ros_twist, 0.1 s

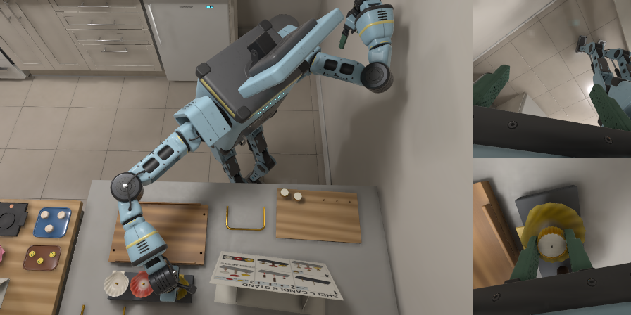R 329 -679 95, 0 0 -100, 71 -71 0, 34. L 130 477 374, -1 0 -100, 0 -100 0, 110. Base. Camera 591 -582 1378, -34 30 -89, 69 73 -2

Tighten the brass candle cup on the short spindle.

right_twist: {linear: {x: 0.005, y: 0.001, z: 0.000}, angular: {x: 0.00, y: 0.00, z: -2.02}}
right_gripper: {position: 0.025}
left_twist: {linear: {x: 0.000, y: 0.000, z: 0.000}, angular: {x: 0.00, y: 0.00, z: 0.00}}
left_gripper: {position: 0.110}
cmd_vel: {linear: {x: 0.000, y: 0.000}, angular: {z: 0.00}}
